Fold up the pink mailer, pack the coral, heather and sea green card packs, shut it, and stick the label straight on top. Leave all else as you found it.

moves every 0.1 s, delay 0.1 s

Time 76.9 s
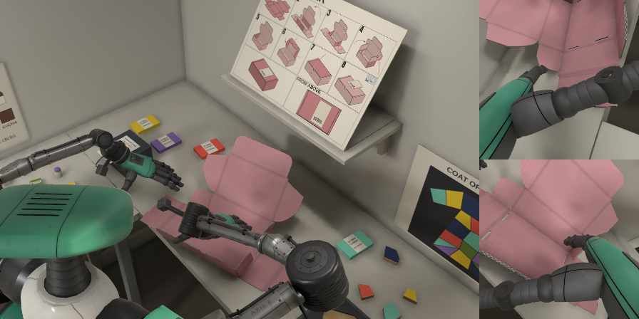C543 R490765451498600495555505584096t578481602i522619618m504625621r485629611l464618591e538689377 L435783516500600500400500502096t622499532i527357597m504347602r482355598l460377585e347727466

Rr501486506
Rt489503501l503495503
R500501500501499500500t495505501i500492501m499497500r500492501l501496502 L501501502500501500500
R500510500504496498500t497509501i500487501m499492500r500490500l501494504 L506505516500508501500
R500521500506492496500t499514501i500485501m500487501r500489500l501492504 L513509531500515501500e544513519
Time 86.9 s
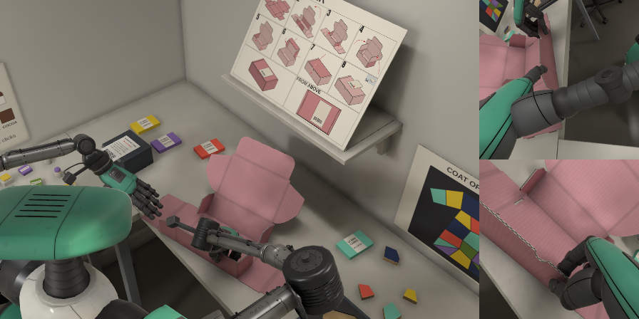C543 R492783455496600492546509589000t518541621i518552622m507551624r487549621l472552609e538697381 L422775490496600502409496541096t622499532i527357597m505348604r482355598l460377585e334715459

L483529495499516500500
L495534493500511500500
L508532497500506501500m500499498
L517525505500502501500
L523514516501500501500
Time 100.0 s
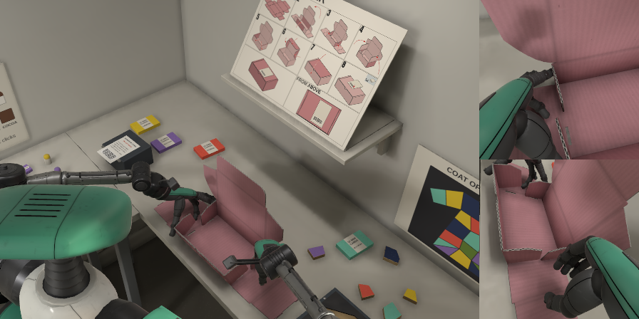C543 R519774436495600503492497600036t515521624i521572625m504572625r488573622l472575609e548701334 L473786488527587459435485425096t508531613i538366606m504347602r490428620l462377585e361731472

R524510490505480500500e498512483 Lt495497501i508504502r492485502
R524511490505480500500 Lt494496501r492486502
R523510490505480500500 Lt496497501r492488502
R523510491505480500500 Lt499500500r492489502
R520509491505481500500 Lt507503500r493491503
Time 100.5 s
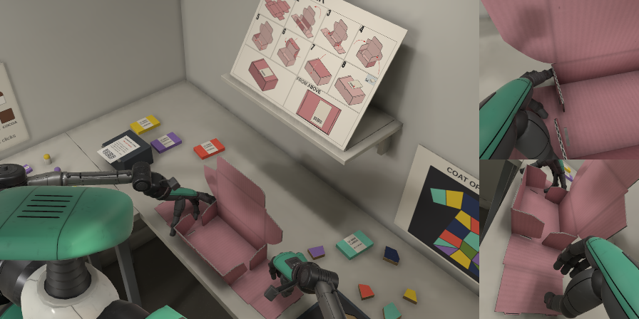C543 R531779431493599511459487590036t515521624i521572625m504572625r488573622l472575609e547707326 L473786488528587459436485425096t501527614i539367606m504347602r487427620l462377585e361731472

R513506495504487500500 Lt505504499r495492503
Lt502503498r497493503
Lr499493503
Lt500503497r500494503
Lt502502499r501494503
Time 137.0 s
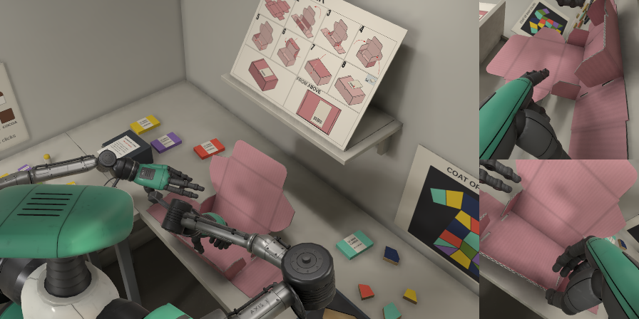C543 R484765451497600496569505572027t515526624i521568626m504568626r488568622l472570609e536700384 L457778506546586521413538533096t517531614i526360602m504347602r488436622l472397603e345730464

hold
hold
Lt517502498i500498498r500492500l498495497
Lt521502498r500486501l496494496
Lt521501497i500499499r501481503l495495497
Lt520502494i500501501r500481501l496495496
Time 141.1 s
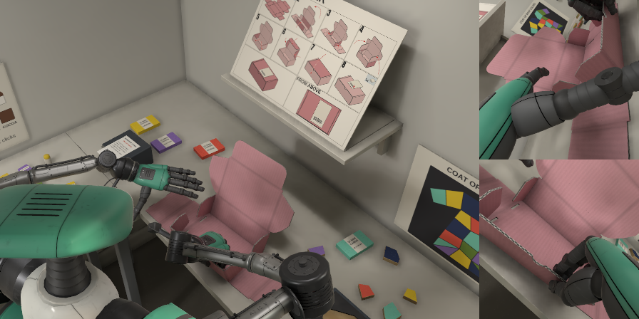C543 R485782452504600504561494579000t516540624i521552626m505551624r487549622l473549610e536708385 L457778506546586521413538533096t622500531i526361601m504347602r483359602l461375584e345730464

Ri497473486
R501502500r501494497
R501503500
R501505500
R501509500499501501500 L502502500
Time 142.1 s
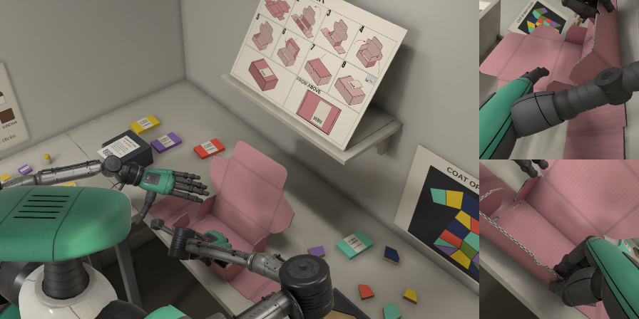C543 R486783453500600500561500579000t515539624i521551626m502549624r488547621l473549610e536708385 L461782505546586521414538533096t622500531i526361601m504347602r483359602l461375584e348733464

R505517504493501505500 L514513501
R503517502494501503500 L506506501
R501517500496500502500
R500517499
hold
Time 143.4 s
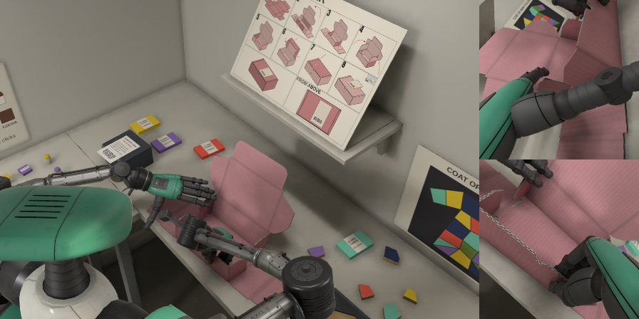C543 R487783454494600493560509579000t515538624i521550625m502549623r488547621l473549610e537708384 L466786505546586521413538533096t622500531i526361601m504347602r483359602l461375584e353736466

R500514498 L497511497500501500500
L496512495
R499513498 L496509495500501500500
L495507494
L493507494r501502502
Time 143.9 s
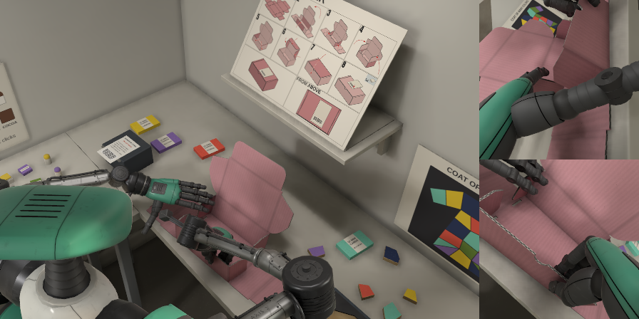C543 R487783454494600493560509579000t515538624i521550625m502549623r488547621l473549610e537708384 L464790503547586521414538534096t622500531i526361601m504347602r482358600l461375584e351737464

R500513499 L493506495r503504503
L493506495r504505504
L494507495r505507506
L494508495r504509509
L496508497r502509509
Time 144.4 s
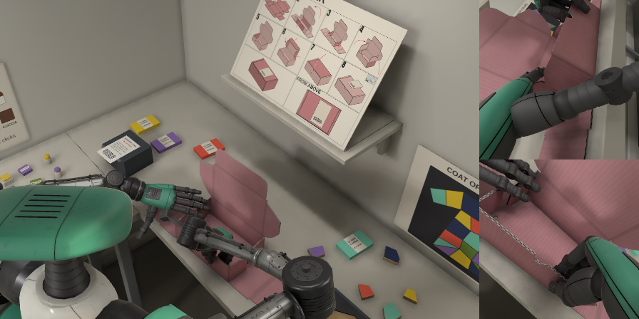C543 R487783454494600493560509579000t515538624i521550625m502549623r488547621l473549610e537708384 L461792499547586521414539534096t622500531i526361601m504347602r484359601l461375584e348736463

L497507498i500501501r499504505
L498509499i502504505r497497497
L499510499i505506507r497494494
L499510499i510506507r498494494
Li513508508
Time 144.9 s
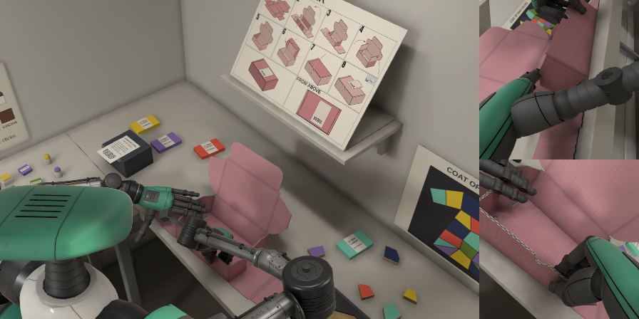C543 R487783454494600493560509579000t515538624i521550625m502549623r488547621l473549610e537708384 L460793499547586520414540532096t622500531i522359600m504347602r484363605l461375584e347737462

Li512510509
Li512512511
Li511510508
hold
Li508506504
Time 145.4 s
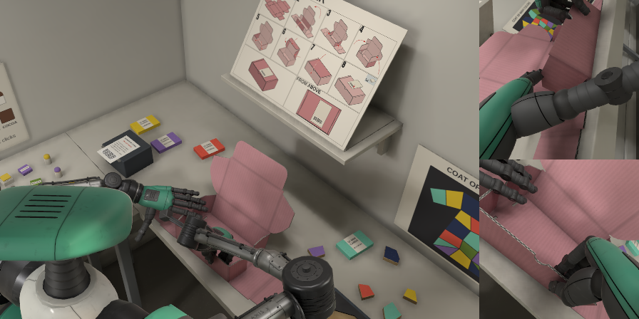C543 R487783454494600493560509579000t515538624i521550625m502549623r488547621l473549610e537708384 L460792499548586519414541531096t622500531i528361603m504347602r483359602l461375584e347737462

Li505504503
L499512498i503503502
Li502502502
Li501502503
Li502506507
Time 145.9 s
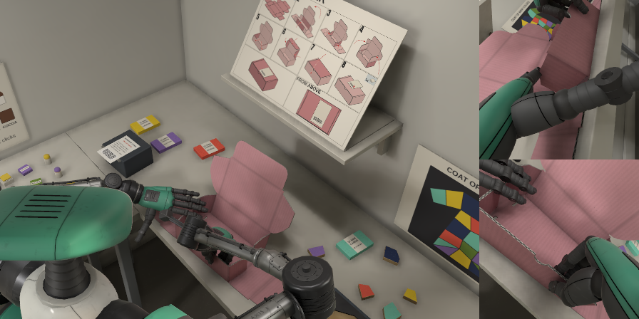C543 R487783454494600493560509579000t515538624i521550626m502549623r488547621l473549610e537708384 L460793499547586519414540531096t622500531i525360600m504347602r483359602l461375584e347737462

L499502498i504506507
L499491499i507508509
L501483499502504504500i509510509
L504478500501506506500i509506505e503484509
L507476502500509509500i503499499
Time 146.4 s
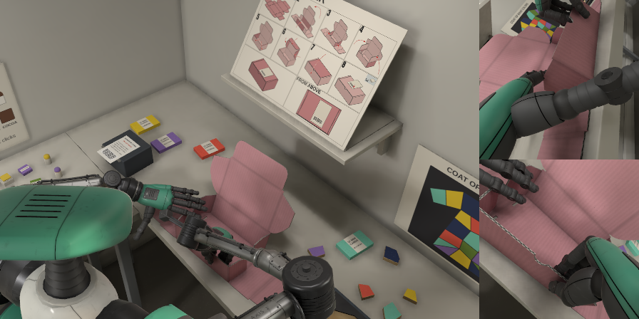C543 R487783454494600493560509579000t515538624i521550625m502549623r488547621l473549610e537708384 L459790498546587519414538534096t622500531i529366607m504347602r483359602l461375584e346735462

L510479502498511513500i496494495
L511482502497512515500i494494494
L512482502496512516500i495496496
L512482501496513516500i497497496
L512482501496513516500i499495495
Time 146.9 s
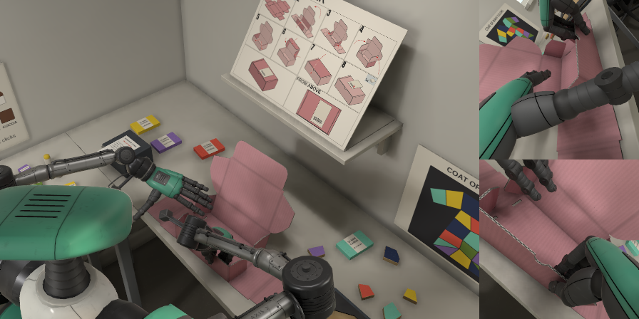C543 R487783454494600493560509579000t515538624i521550625m502549623r488547621l473549610e537708384 L463779498529595510415521549096t622500531i527363605m504347602r483359602l461375584e356730470

L512483501496513515500
L512484501496512515500i500497497
L510487500497510513500i500501500
L506491501498507509500i500501501
L503496501499504505500i500501501
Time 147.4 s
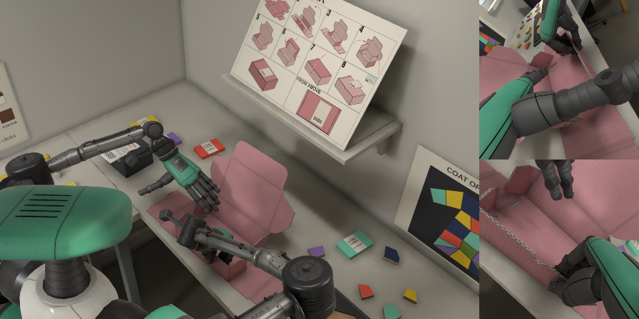C543 R487783454494600493560509579000t515538624i521550625m502549623r488547621l473549610e537708384 L467770497504600501424503565096t622500531i526360601m504347602r483359602l461375584e376726477

hold
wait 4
L501502501
hold
hold
Lt500501503m500501502r500501501l500501501
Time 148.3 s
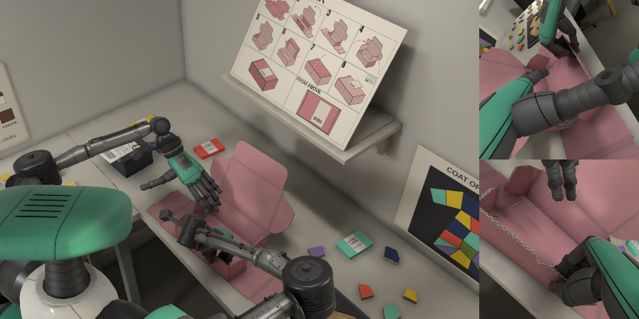C543 R487783454494600493560509579000t515538624i521550625m502549623r488547621l473549610e537708384 L468769497500600500427500568096t622500531i526361602m504347602r483359602l461375584e380726477

Lt501500500i498510509m500514513r502515512l505508510
Lt500500499i497507507m500516515r503516512l507508509
Li497516512m499517514r502517511l505508508
Li499517511m499518511r500518509l501513510
Li501517510m498519510r497519508l497514510
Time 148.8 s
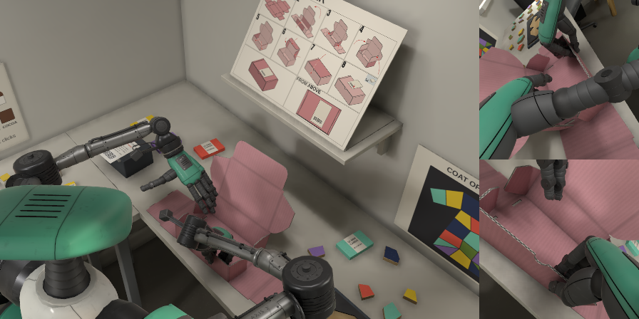C543 R487783454494600493560509579000t515538624i521550625m502549623r488547621l473549610e537708384 L468769497500600500427500568096t622499532i523374613m504365618r486378616l468386595e380726477

Li504518508m498520509r496519506l497515509
Li504519507m500520507r498520504l499516508
Li503519505m502520505r500520503l500516506
Li500519503m502521503r502519501l502516505
Li498519502m501521502r503519499l503517504
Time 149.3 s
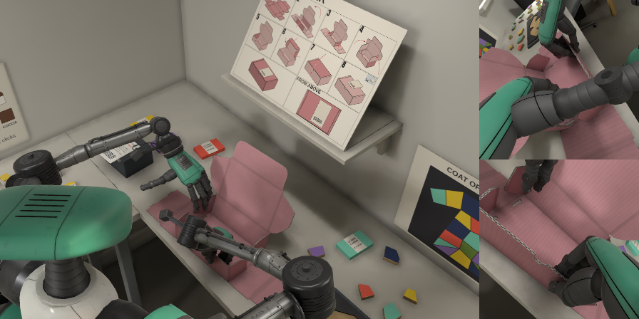C543 R487783454494600493560509579000t515538624i521550625m502549623r488547621l473549610e537708384 L468769497500600500427500568083t622499531i527404626m503398631r483411625l465412609e380726477

Li498519500m501521500r503519498l504517502
Li498519499m500520498r502518496l505516501
Li498519497m500520497r502518495l506516499
Li497518496m500519495r502517493l506516498
Li497518494m501519493r502516492l506515497
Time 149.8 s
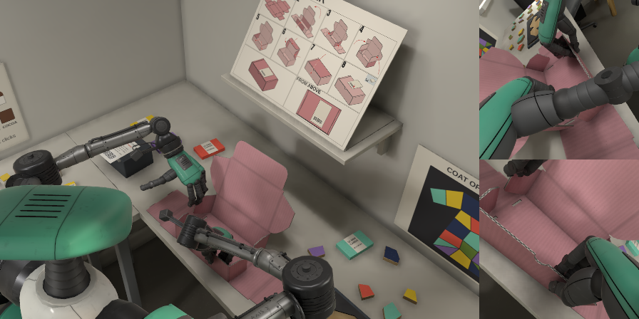C543 R487783454494600493560509579000t515538624i521550625m502549623r488547621l473549610e537708384 L468769497500600500427500568048t622499531i523438624m504435629r487444618l474441611e380726477

Li497517493m501518492r502515491l506515496
Li498516491m500517491r502514490l507513495
Li498515490m500516489r502513489l506508496
Li498511491m501515488r502512488l506504497
Li499508492m501514487r502511487l507504497
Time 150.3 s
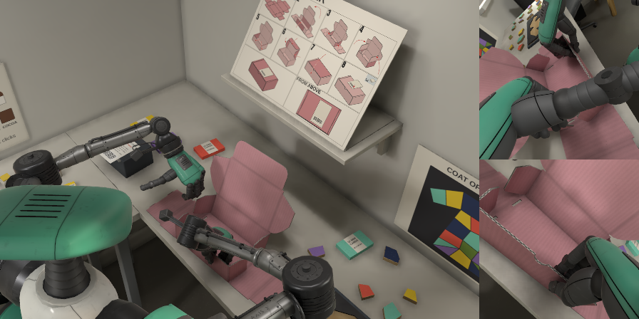C543 R487783454494600493560509579000t515538624i521550625m502549623r488547621l473549610e537708384 L468769497500600500427500568023t622499531i520462612m505460615r490465604l475457607e380726477

Li500504494m500511488r502509487l507505496
Li500503495m500507490r501507488l507505496
Li500502495m500503492r500504490l507504496
Li500502495m500501494r500501492l507505496
Li500501495m500500494r500499494l507505495
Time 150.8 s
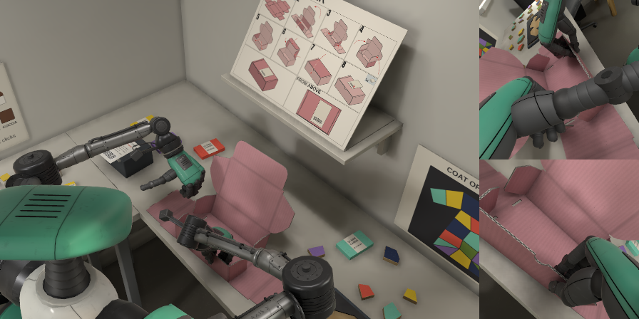C543 R487783454494600493560509579000t515538624i521550625m502549623r488547621l473549610e537708384 L468769497500600500427500568013t622499531i519469602m506474598r492477584l474461605e380726477

L502502501i500501495m500500494r500499495l508503496
L504504500i500501495m500500494r500499495l506498498
L506506500i500500495m500499494r500498495l506499498
L506506500i500500495m500499494r500498495l504500497
L506506500i500500495m500499494r500498495l504501496
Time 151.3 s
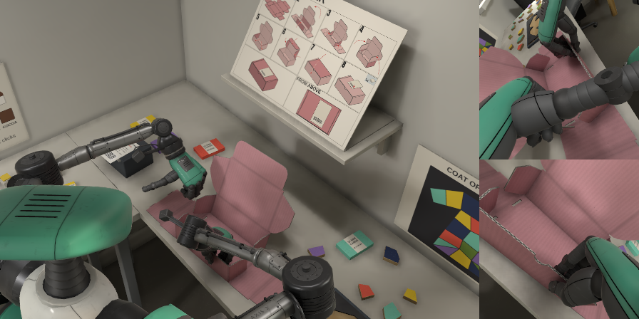C543 R487783454494600493560509579000t515538624i521550625m502549623r488547621l473549610e537708384 L469770497500600500427500568012t622500531i519471593m506474588r492475575l482468598e381726477

L505506500i500500495m500499494r499498495l503501496
L505505500i500500495m500498495r499497495l503501496
L503503501i500499495m500498495r499497496l503501496
Li500499495m500498495r500497496l503500496
Li500499495m500498495r500497496l503499497
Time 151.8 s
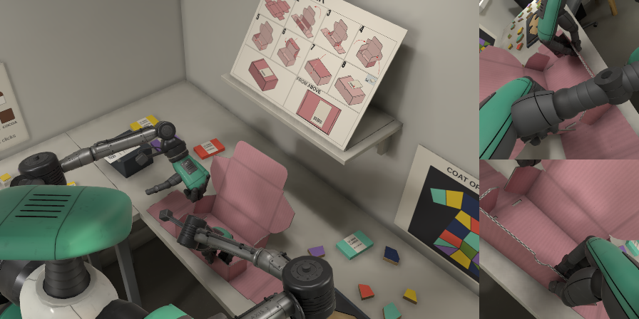C543 R487783454494600493560509579000t515538624i521550625m502549623r488547621l473549610e537708384 L471772496500600500427500568014t622500531i519470585m506471579r491471567l483472591e383727477

Li500499495m500497495r500496496l504498497
Li500499495m500497496r499496497l504499497
Li500498495m500497496r499496497l503499497
L501503503i500498495m500497496r499496497l503498497
L501505504i500498496m500497496l503498497
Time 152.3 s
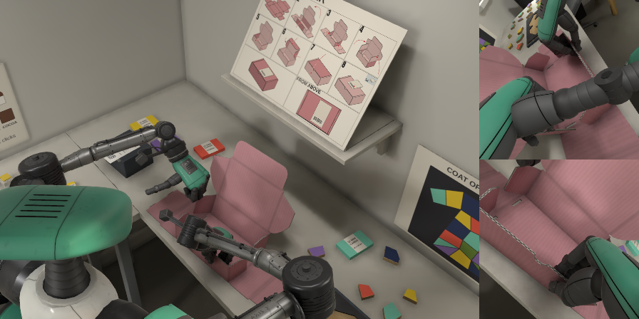C543 R487783454494600493560509579000t515538624i521550625m502549623r488547621l473549610e537708384 L471772496500600500427500568017t622500531i519468576m506466571r490464560l485473585e382727477

L501506505i500498496m500496496l503498497
L500507506i500497496m500496496l502499496
L500507507i501497496m500496497l502499496
L501507507i501497496m500498498l502499496
L501505505i501497496l502499496
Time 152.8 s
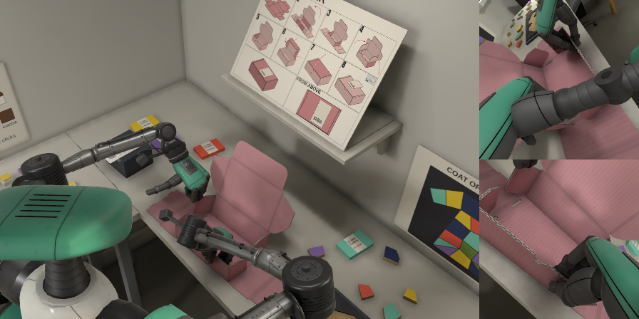C543 R487783454494600493560509579000t515538624i521550625m502549623r488547621l473549610e537708384 L471775499500600500427500568023t622500531i520463569m506460564r490462558l486472579e384728477

Li500497496l502499496
Li500497497l502499496
Li500497498l502499496
Ll502499496
L501503502499500499500l502499495
L502511504496501496500
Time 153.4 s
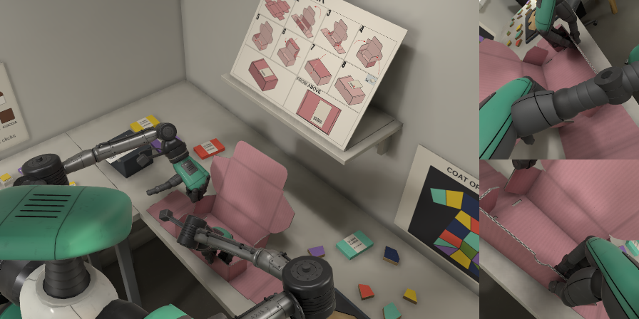C543 R487783454494600493560509579000t515538624i521550625m502549623r488547621l473549610e537708384 L471776499500600500427500568025t622500531i520458564m506460564r490461557l486472577e384728477

L502520505493503492500l502499495
L501522503493503492500e504511497
L498518501495502495500l501499495
L496512497
L494511494m500499501l501499495
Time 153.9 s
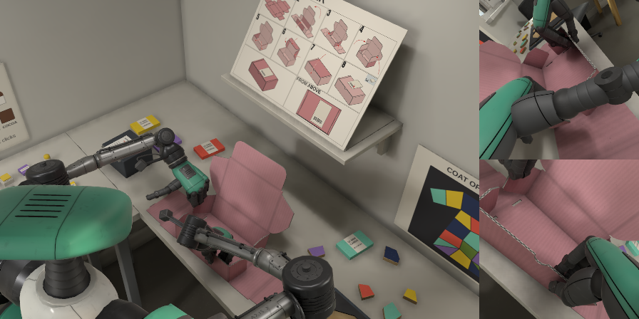C543 R487783454494600493560509579000t515538624i521550625m502549623r488547621l473549610e537708384 L472782499510599491430513570026t622500531i520458564m506460563r490461558l486471573e385732476

L494508493499500500500r500502501
L493508493l501499496
L493508493r500503501l500498497
L494509493m500501500r500502501l499497498
L496510495l499497499
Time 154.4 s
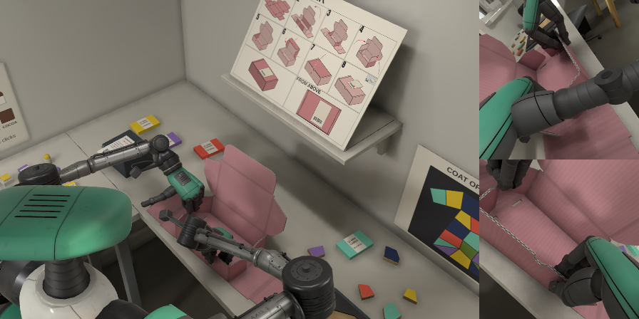C543 R487783454494600493560509579000t515538624i521550626m502549623r488547621l473549610e537708384 L468786495511599491430514570026t622500531i520458564m506459564r491461558l486470569e379734475

L497512497r499501500l499496500
L498513498l499497499
L498515498l499497499
hold
Li501500503
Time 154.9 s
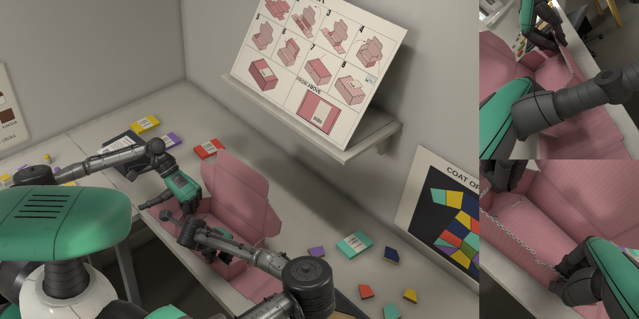C543 R487783454494600493560509579000t515539624i521550626m502549623r488547621l473549610e537708384 L467786494512599491430515569025t622500531i520458562m506460564r490460558l484468567e378735474

Li501500504
Li500499506
hold
Li499498505
Li499498502
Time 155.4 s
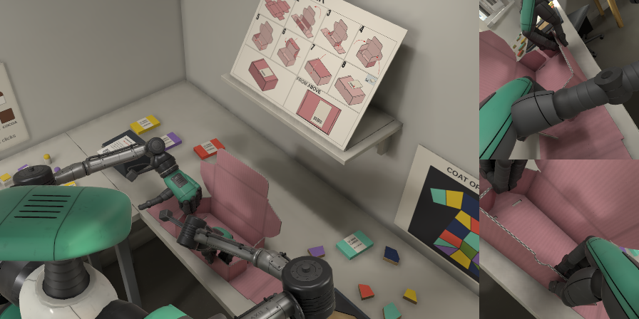C543 R487783454494600493560509579000t515539624i521550626m502549623r488547621l473549610e537708384 L467786495513599490430516569025t622500531i521458565m506460564r490460558l484467567e378735474

Li498498500
Rt505537479i498479489m503492495r501496498 Li498498497
R500510499t502517494i499491497m501497499r500498499 Li499500496
R500507499t500499500i500501500m499500500r500501500 L500515497i500501497
R500505499m498501500r500501500l500501500e498498502 L501514500500501503500i502503499
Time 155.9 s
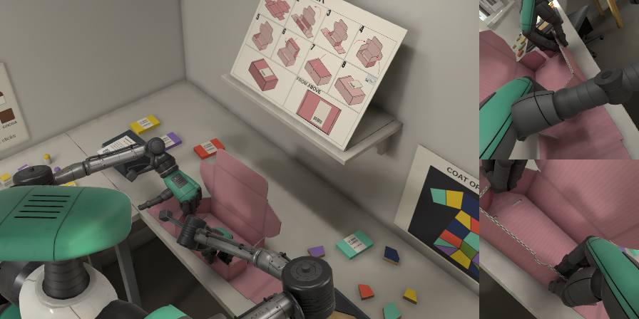C543 R487783454494600493560509579000t516538624i521551626m503549624r488548621l473549610e537708384 L466787494513599491430516569026t622500531i519457562m506460564r490460558l484468566e377735474

R501502501t500499500i500502500m499502500r500502500l500503500 Li503503502
R502499502t500500499i500502500m499503500r500503500l500504500 Li502501503
R501499501t500497499i500505500m499505500r500505500l500505500 Li500499503
R501499501t500491500i500513500m500510501r500513500l500512500 Li499498502
R501498501t499485500i500516500m500514501r498521502l500515500 Li499499500
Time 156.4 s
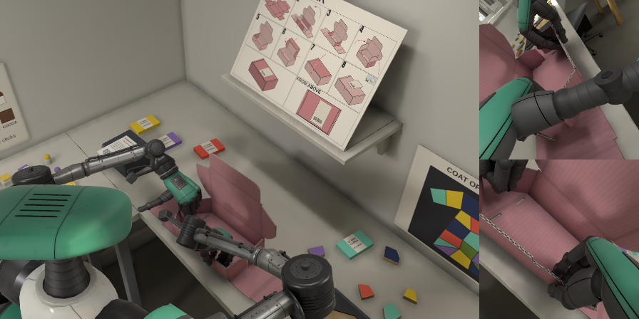C543 R487783454494599492561510579007t516533624i521555626m501554624r488552621l473554610e537707384 L467787494513599492430515570025t622500531i521459564m506460564r490460558l484468567e377735474

R501492501t499487500i500515500m500513501r500514501l500514500
R501483501t500493500m502511501r500506499l501509500
R503472499t500499500i500503500r501505499l500508500
R506465496t500502500
R515468488e511482479
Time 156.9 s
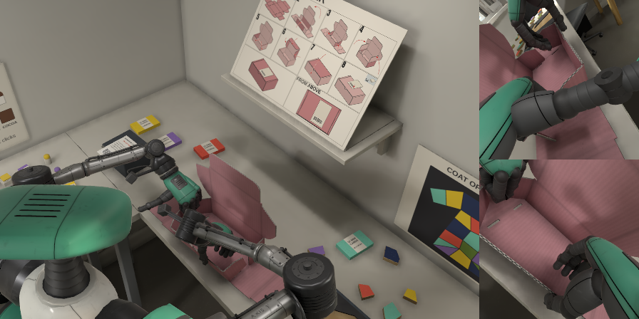C543 R487776453494599492561510579038t515519624i521572626m503571625r487569621l473572610e537704382 L467787494513599492430515570025t622500531i521458564m506460564r490460558l484468567e377735474

R524477480500498500500e516485467
R529489478501493500500
R529498481502488500500
R527506485503484500500
R524510489504482500500
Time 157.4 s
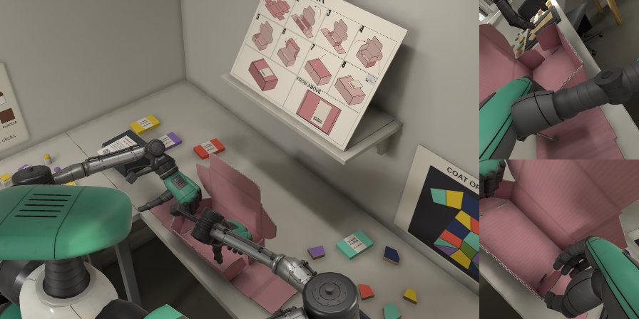C543 R497765444495600494554508584036t515521624i521572626m504572625r488573622l473575610e545699366 L467787494513599492430515570025t622500531i521458564m506460564r490460558l484468567e377735474

R523511491504481500500
R523511492504480499500
R523510492505480499500
R522510492505480500500e501504463
R523510491505481500500
